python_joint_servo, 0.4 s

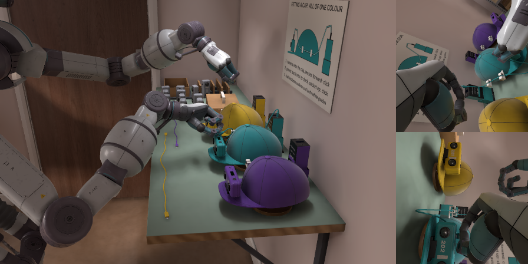R joints 71 19 -48 109 -8 -66 -12, 850 2 121, 77 -41 -48, 56 80 22, 0, tips 24 49 132, 28 64 135, 9 55 82. L joints 95 40 -45 91 66 -64 -38, 916 183 245, 55 10 -83, -38 92 -14, 0, tips 23 -50 133, 29 -66 135, 9 -55 86. Torso joints 403. Base. Camera 669 -1065 573, 9 92 -39, 100 -9 0
right.servo_j([1.242, 0.334, -0.831, 1.896, -0.139, -1.154, -0.215])
right.gripper.move(0.000)
right.move_thumb(0.024, 0.049, 0.132)
right.move_index(0.028, 0.064, 0.135)
right.move_middle(0.009, 0.055, 0.082)
left.servo_j([1.666, 0.694, -0.779, 1.597, 1.158, -1.111, -0.658])
left.gripper.move(0.000)
left.move_thumb(0.023, -0.050, 0.133)
left.move_index(0.029, -0.066, 0.135)
left.move_middle(0.009, -0.055, 0.086)
torso.move(0.403)
base.move(0.000, 0.000, 0.000)

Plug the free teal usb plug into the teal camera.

right.servo_j([1.260, 0.332, -0.823, 1.913, -0.112, -1.189, -0.232])
right.move_thumb(0.025, 0.054, 0.130)
right.move_index(0.029, 0.060, 0.132)
right.move_middle(0.009, 0.056, 0.079)
left.move_thumb(0.024, -0.051, 0.132)
left.move_index(0.028, -0.065, 0.135)
left.move_middle(0.009, -0.054, 0.085)
